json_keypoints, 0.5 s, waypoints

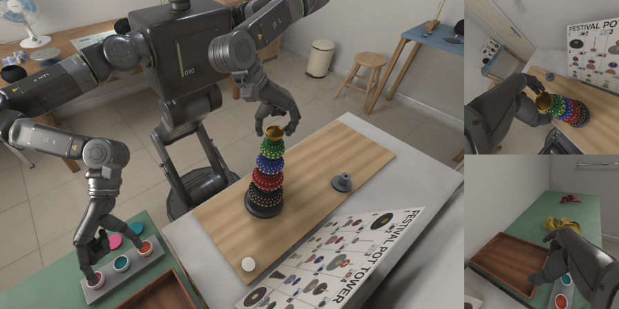R 454 -463 997, 63 10 -77, 13 -99 -2, 58, tips 15 -3 124, 15 97 125, 6 44 74, -10 41 66, -21 39 59. L 450 -22 1116, 0 0 -100, -50 -86 0, 54, tips 15 -12 125, 23 -81 126, 6 -81 126, -10 -40 66, -21 -39 60. Base. Camera 749 -382 1515, -55 41 -73, 61 79 -1
{"right": {"points": [378.6, -475.0, 1090.3, 448.6, -424.4, 998.2, 458.7, -502.2, 996.7], "thumb": [15.4, -3.0, 124.2], "index": [14.7, 97.4, 125.1], "middle": [6.2, 43.5, 74.2], "ring": [-9.7, 40.6, 66.4], "little": [-21.4, 39.4, 59.1]}, "left": {"points": [449.7, -21.9, 1235.7, 431.0, -54.3, 1115.9, 468.1, 9.6, 1115.6], "thumb": [15.1, -12.2, 124.7], "index": [23.3, -81.3, 125.6], "middle": [6.0, -81.0, 125.6], "ring": [-9.8, -40.0, 66.1], "little": [-21.0, -38.8, 59.8]}, "base": [0.0, 0.0, 0.000]}

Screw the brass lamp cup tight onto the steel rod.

{"right": {"points": [378.3, -474.9, 1090.2, 448.6, -424.2, 998.4, 458.6, -502.1, 996.7], "thumb": [15.4, -3.1, 124.2], "index": [14.8, 97.4, 125.1], "middle": [6.3, 43.5, 74.3], "ring": [-9.7, 40.6, 66.6], "little": [-21.2, 39.4, 59.2]}, "left": {"points": [450.3, -21.9, 1235.6, 431.5, -36.4, 1115.7, 468.1, -7.4, 1115.5], "thumb": [15.2, -19.9, 124.7], "index": [23.3, -70.2, 125.6], "middle": [6.0, -72.0, 125.6], "ring": [-9.9, -40.1, 65.8], "little": [-20.8, -38.7, 59.8]}, "base": [0.9, -0.1, 0.000]}
